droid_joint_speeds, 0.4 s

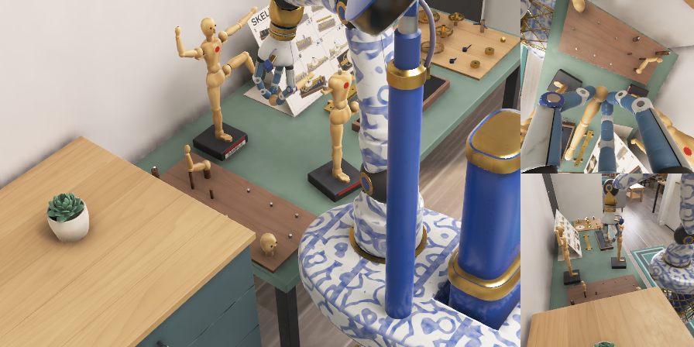R joints 25 9 -1 107 16 63 -24, 466 -116 1040, 12 20 -97, 99 -15 9, 11, tips 0 -28 146, 6 4 145, -5 3 145. Torso joints 510. Base. Camera -543 1024 2121, 52 -55 -65, -77 -63 -8

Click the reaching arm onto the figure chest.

[0.33, -0.13, -0.24, -0.26, -0.03, 0.49, -0.35, 0.88, 0.000, 0.000, 0.000, 0.000, 0.000, 0.000, 0.000, 0.000, 0.000, 0.000, 0.000, 0.000, 0.000]
